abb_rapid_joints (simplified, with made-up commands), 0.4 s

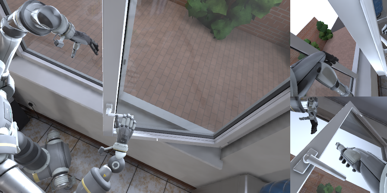R joints 65 60 -49 88 -4 35 103, 600 -223 1425, 42 86 -27, 27 16 95, 0, tips 54 80 67, 20 68 88, 4 70 93, -11 66 89, -26 58 77. L joints 143 15 -93 62 -77 98 -132, 496 36 1608, 0 0 -100, -100 0 0, 81, tips 13 10 103, 18 -89 104, 3 -89 105, -11 -90 102, -24 -88 86. Torso joints 366. Camera 410 -556 2208, 35 44 -83, 91 -38 18
T_ROB_R: MoveAbsJ [65.4,60.4,-48.6,87.8,-3.7,34.5,103.4], v10, fine, tool0;
T_ROB_R: g_MoveTo 0.0;
T_ROB_R: Set_thumb [54.3,80.3,66.9];
T_ROB_R: Set_index [19.5,68.0,88.2];
T_ROB_R: Set_middle [4.0,70.3,93.0];
T_ROB_R: Set_ring [-11.2,66.4,89.1];
T_ROB_R: Set_little [-26.5,57.7,76.6];
T_ROB_L: MoveAbsJ [143.1,15.2,-93.1,62.3,-76.8,98.2,-132.3], v10, fine, tool0;
T_ROB_L: g_MoveTo 80.6;
T_ROB_L: Set_thumb [12.6,10.3,103.3];
T_ROB_L: Set_index [17.7,-89.0,104.3];
T_ROB_L: Set_middle [3.3,-89.5,105.3];
T_ROB_L: Set_ring [-10.5,-90.1,102.1];
T_ROB_L: Set_little [-23.6,-87.9,85.7];
Set_torso [365.9];

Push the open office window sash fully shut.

T_ROB_R: MoveAbsJ [66.0,56.0,-50.0,87.3,-5.2,31.3,102.2], v100, fine, tool0;
T_ROB_R: Set_thumb [54.4,80.2,66.9];
T_ROB_R: Set_index [19.5,68.4,89.0];
T_ROB_R: Set_middle [4.0,70.2,93.0];
T_ROB_R: Set_ring [-11.3,66.2,89.0];
T_ROB_R: Set_little [-26.2,57.5,76.5];
